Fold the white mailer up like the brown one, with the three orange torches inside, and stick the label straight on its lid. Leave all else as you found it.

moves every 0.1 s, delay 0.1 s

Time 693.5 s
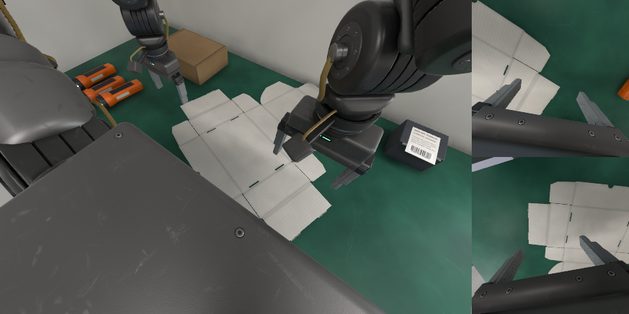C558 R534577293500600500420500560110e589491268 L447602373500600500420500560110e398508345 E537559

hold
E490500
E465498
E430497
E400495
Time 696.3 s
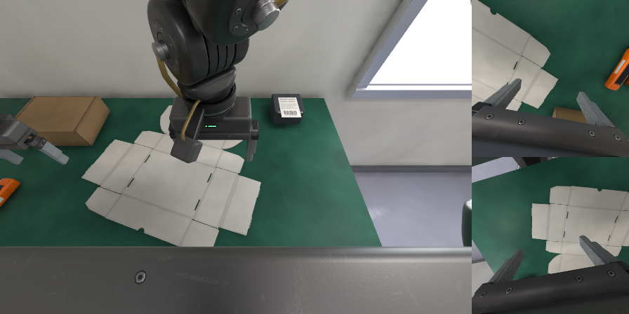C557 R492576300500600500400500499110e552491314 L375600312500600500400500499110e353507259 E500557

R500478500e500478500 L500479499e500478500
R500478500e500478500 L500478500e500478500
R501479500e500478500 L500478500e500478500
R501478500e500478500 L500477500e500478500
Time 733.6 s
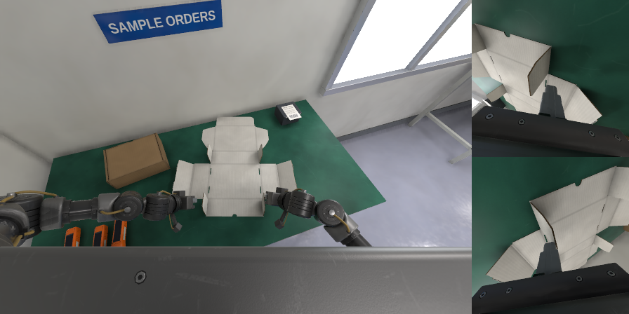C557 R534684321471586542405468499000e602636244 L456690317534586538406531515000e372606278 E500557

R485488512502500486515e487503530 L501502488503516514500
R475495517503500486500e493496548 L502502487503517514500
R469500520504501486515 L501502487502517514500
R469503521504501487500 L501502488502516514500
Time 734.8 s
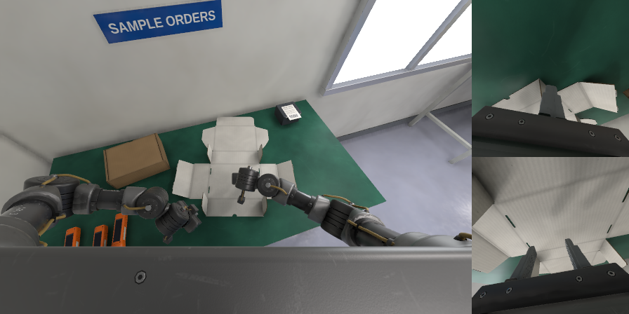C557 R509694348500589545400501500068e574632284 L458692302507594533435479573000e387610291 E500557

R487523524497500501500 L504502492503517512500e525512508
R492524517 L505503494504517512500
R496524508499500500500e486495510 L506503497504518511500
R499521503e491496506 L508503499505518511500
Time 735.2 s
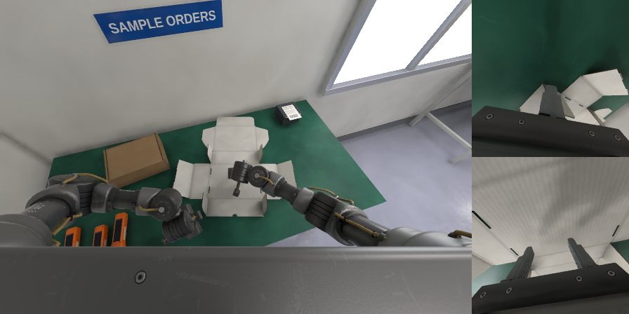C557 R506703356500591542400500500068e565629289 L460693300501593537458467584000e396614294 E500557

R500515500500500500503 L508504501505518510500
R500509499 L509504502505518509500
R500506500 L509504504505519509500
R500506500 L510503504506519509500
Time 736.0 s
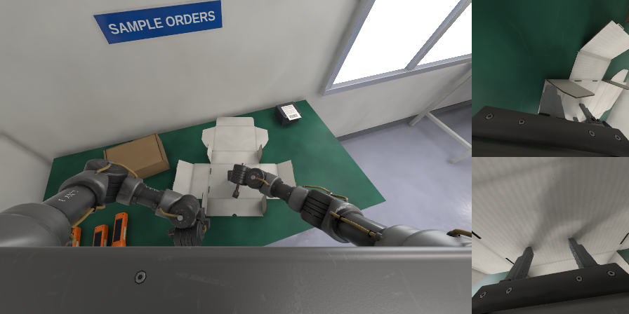C557 R505708356500590543400500500070e563629290 L465695302500588547499453588000e410612304 E500557

hold
hold
L501501507
L502501514
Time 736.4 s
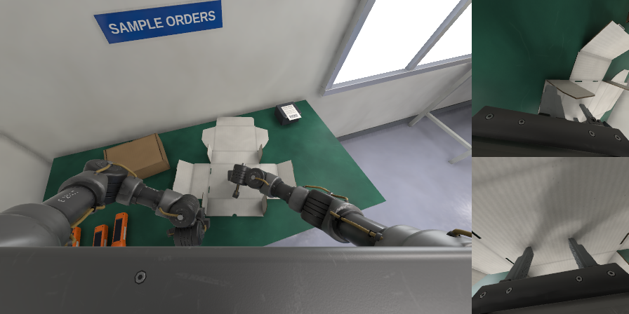C557 R505708356500590543400500500070e563629290 L465695302500588547499453588000e410613304 E500557

L502496518498500500500e502489511
L501490517496500500500e495494504
L499484521494500500500e491493504
L499482526493500500500e493486510
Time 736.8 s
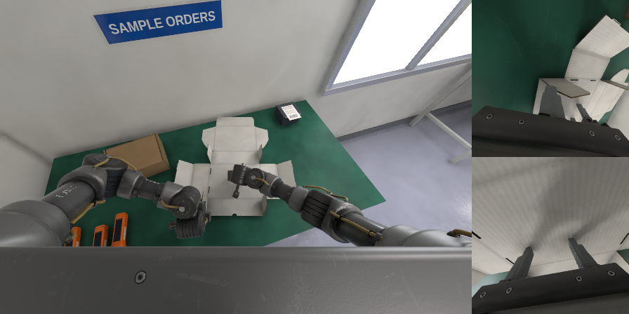C557 R505708356500590543400500500070e563629291 L466693308500590544499456590000e410609307 E500557

L499483532492499500500e495480515
L500487535492499500500e495477516
L500492537492500500500e494478514
L500496539492500500500e495481512
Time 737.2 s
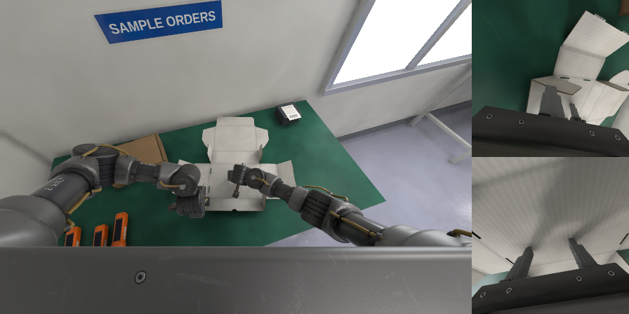C556 R505708357500590543400500500070e563629291 L466686319500594534499466594000e408603312 E500557

L499502538492500500500e497485510
L499507537492500500500e501489508
L499511535491500500500e505492507
R501502500500500500479 L499513532491500500500e508495506
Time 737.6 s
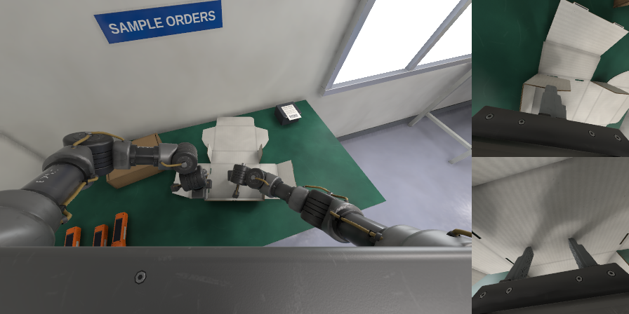C557 R505708356500590543400500499070e563629291 L466686332500597524499476597000e407596316 E500557

R503484500501500500500 L499511520e506498503
R505462500503500500460 L499507509
R506445499504500500470
R507444492505500500472
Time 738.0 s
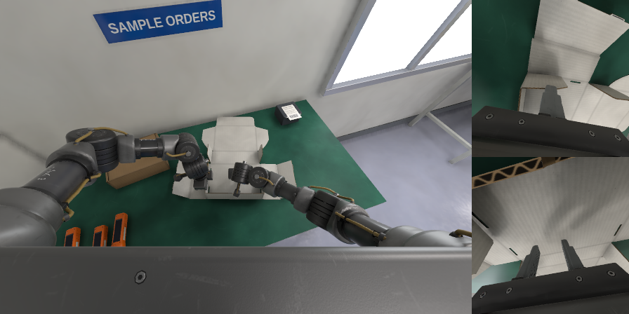C557 R506699356500589545400500499036e567629289 L466689338500599517499483598000e410595317 E500557

R509458477505500500500
R511474461505500500493
R512488449504500499500
R512495446503500499493
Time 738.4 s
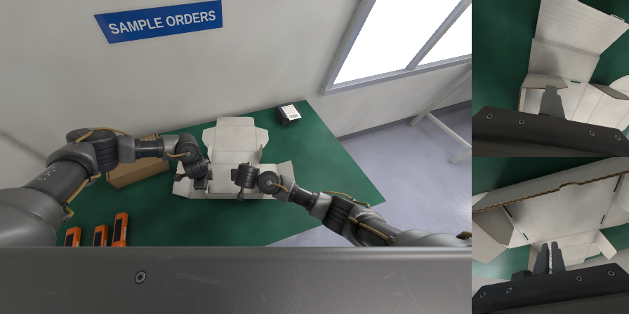C557 R510684343499586552400500499007e582630285 L466689339500598518499482598000e410595317 E500557

R511503450
R509510458499500500500
R505514473
R502514489
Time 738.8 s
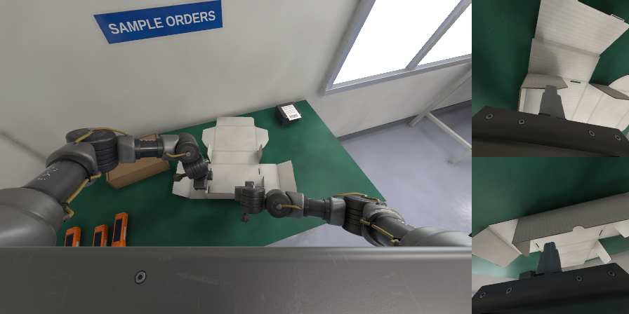C557 R514686327500585552400500499000e590628287 L466689339500598518499482598000e410595317 E500557

R500511501
R500508504
R500508504
hold
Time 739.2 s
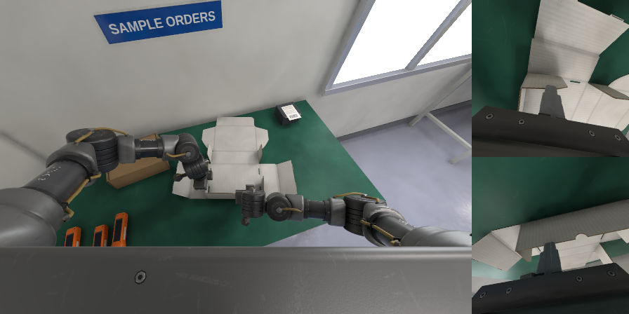C557 R514688327500585552400500499000e590628288 L465689339500598518499482598000e410595318 E500557

hold
L499488514504500500500
L497474530510500500500
L498473549513500500500
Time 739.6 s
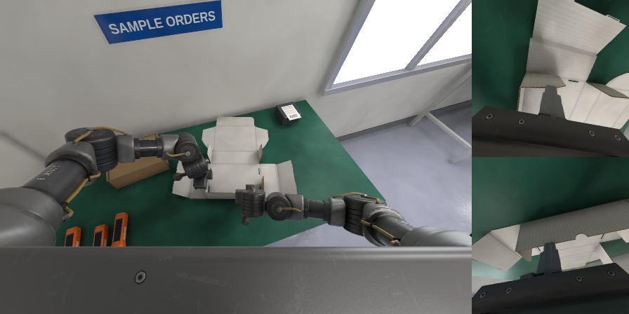C557 R514688328500585552400500499000e590628287 L465684344500597524499476597000e409592319 E500557

L499486557511500500500
L500494563510500500500e508489508
L500495565511500500500e511491508
L501494565511500500500e513491508
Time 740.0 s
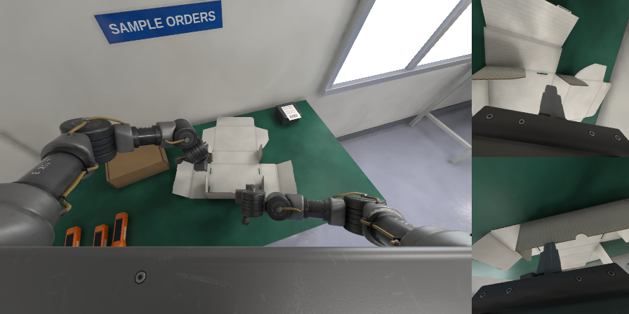C557 R514688328500585552400500499000e590627288 L465680363500593536499464593000e410589321 E500557

L501494564511500500500e516494507
L501494563511500500500e520495507
L501497561511500500500e524498506
L501507554510500499500
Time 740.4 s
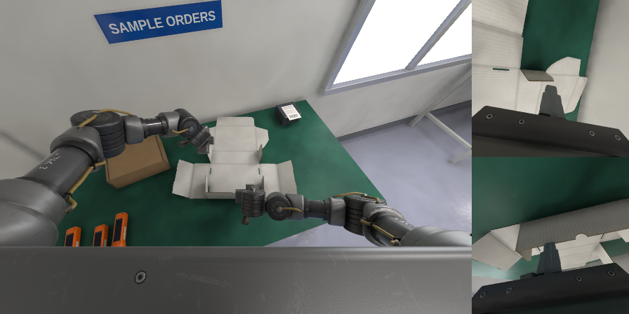C557 R514687328500585552400500499000e590627288 L465677390499586551499449586000e419586325 E500557

L500519543508501499500
L500534524505501500500
L500541509
L500531500
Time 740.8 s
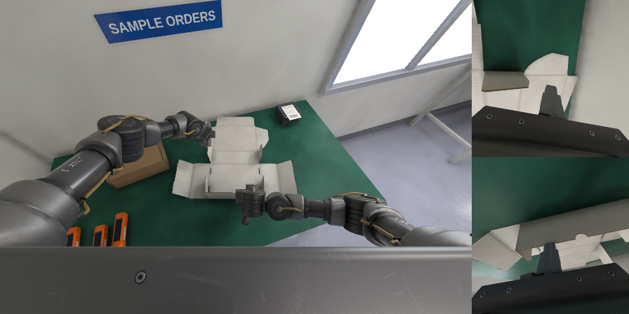C557 R514687328500585552400500499000e590627287 L465685402500582557499443582000e428590324 E500557

L500515500
hold
hold
hold
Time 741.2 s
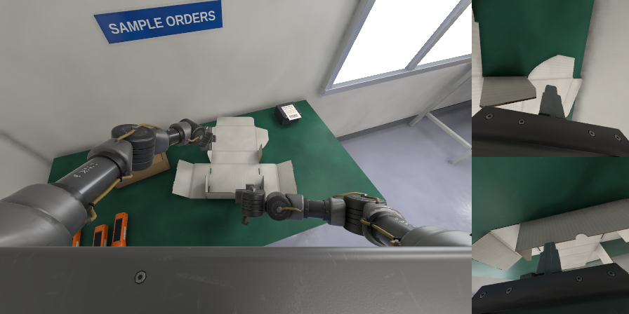C557 R514687328500585552400500499000e590627288 L465690401500582557499443582000e434596321 E500557

hold
hold
L500503502
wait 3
L499500492498500500500
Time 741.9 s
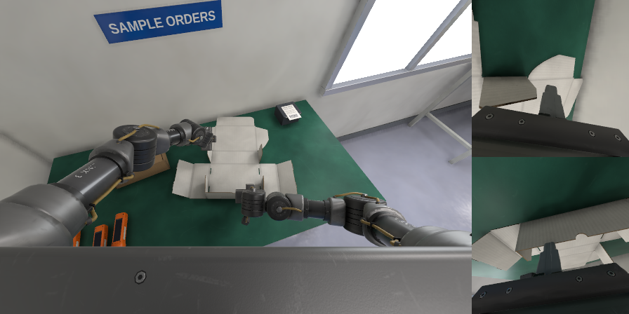C557 R514687328500585552400500499000e590627288 L465691401500582557500443582000e434596321 E500557

L499498481495500500500
L499493472490500500500
L499489469485500500500
L500489466482500500500e489482508
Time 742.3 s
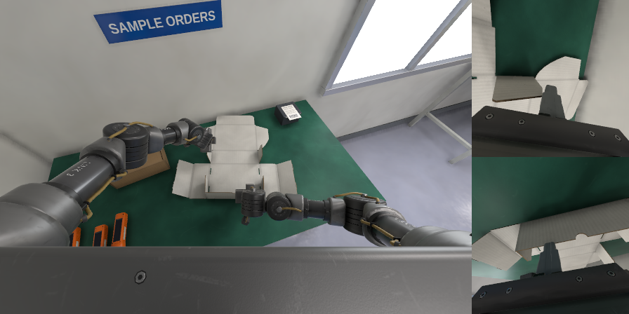C557 R514687328500585552400500499000e590627288 L465688394500586550499450586000e427593323 E500557

L500490466481500500500
L500494463480500500500
L500499462479500500500
L499505462479500500500
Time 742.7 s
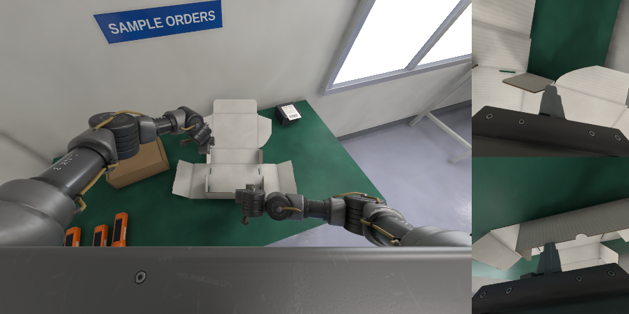C557 R514687328500585552400500499000e590627288 L465684381500596529499471596000e425587325 E500557

L499510463480500500500
L499515465483500500500
L500518468486500500519
L500515474491500500500
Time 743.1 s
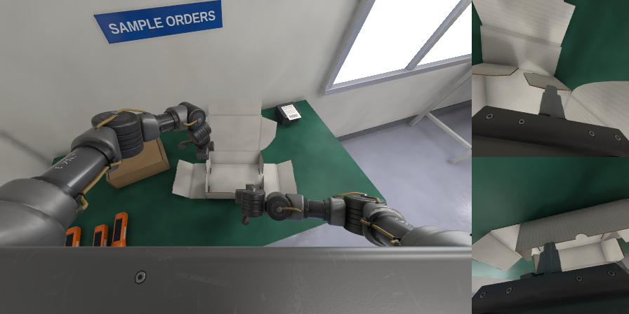C557 R514687328500585552400500499000e590627288 L465686369500600508499492600000e428588325 E500557

L500509481496500500539
L499503485
L499502488500500500540
L499503488499500500531
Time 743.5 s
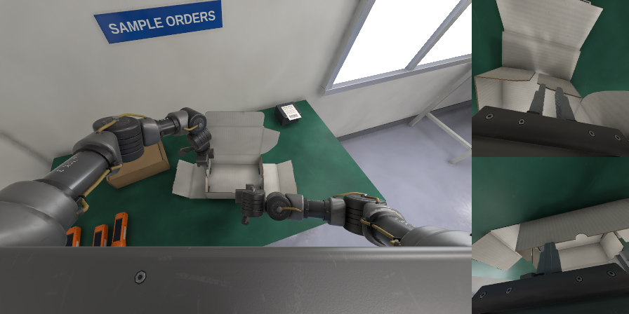C556 R514687328500585552400500499000e590627288 L465689360500600501499499600028e426591324 E500557

L500504488499500500536
L500505488
L499506488499500500496
L500509491
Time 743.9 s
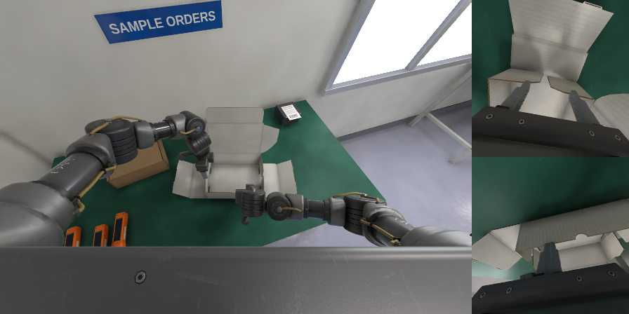C556 R514687328500585552400500499000e590627288 L465688355500600501499499600078e422592323 E500557

L500509494
L500508497
L500506498
hold
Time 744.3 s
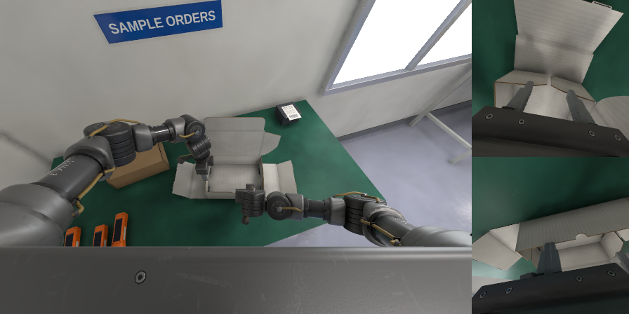C557 R514687328500585553400500499000e590627288 L465690352500600500500500600066e421593322 E500557

hold
hold
hold
R510495502500493496500 L507506499500500500503
R522484506501488493500 L514506499500500500511
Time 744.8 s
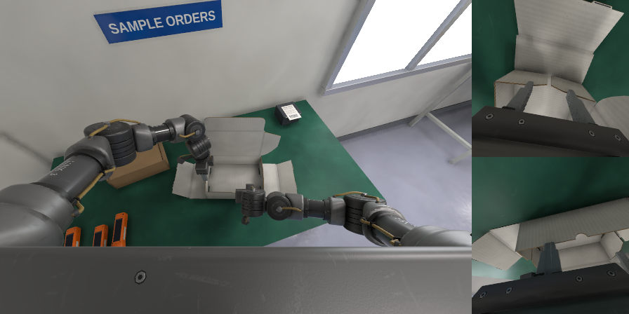C557 R514687328500585553400500499000e590627288 L465690352500600500500500600066e421593322 E500557

R537479513501489494500 L519506499
R546485516499494499500e537503466 L520507499500499500528
R552494520497498503500e531511449 L519510498
R553498523496501505500e518516442 L516512498499500500500
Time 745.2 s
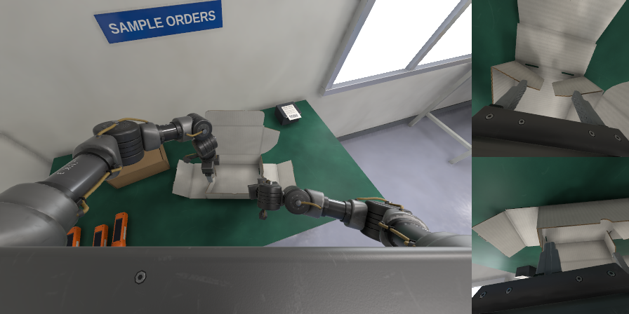C557 R528681333498585553401506486000e601626283 L472689352500600500499500600094e426593323 E500557

R554499524496502505500 L510511498
R554499524497503505500
R555499523497503505500
R555499523496503505500
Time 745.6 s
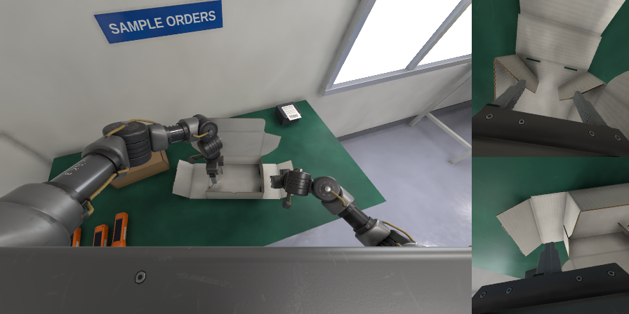C557 R552681342492587548401497489000e606632261 L476690352500600500499500600094e431594322 E500557

R554500522496503505500e514491509
R552502522496503505500
R545512519496502504500
R534524516497501504500
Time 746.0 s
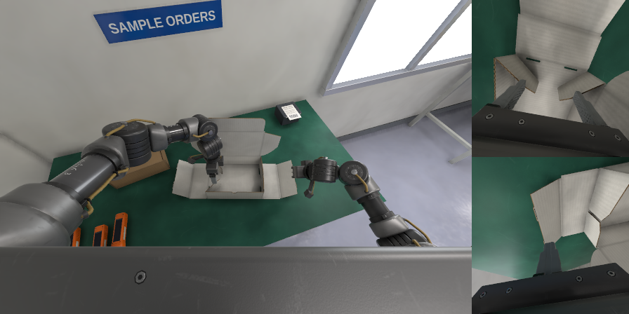C557 R570681349488589544401490492000e610629263 L476690352500600500499500600094e431594322 E500557

R518537510498501502500
R505544505
R495548501
R493545500
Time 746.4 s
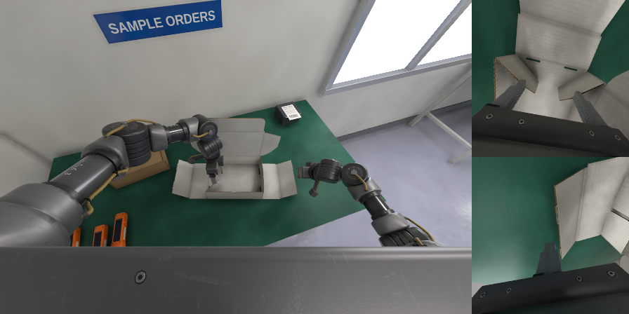C557 R576695353486590541401487494000e611628264 L476690352500600500499500600094e431594322 E500557

R495530500
R497514500
hold
hold
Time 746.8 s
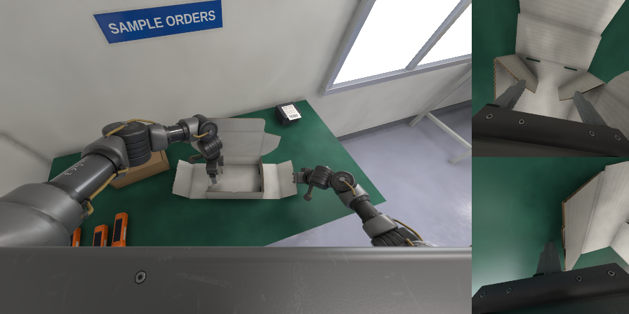C557 R575705353486590542401488494000e608631264 L476690352500600500499500600094e431594322 E500557

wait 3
R499501501
hold
hold
R500500501
hold
hold
R493497501500498504500
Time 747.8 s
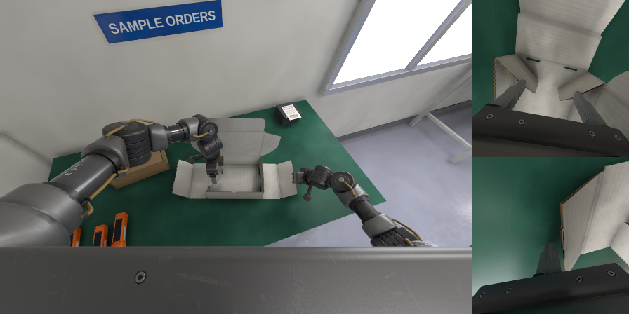C557 R574705353486590542401488494000e607631264 L476690352500600500499500600094e431594322 E500557

R485494501500497508510
R480488502500495512507
R479484502500493515516
R480480502500493515500
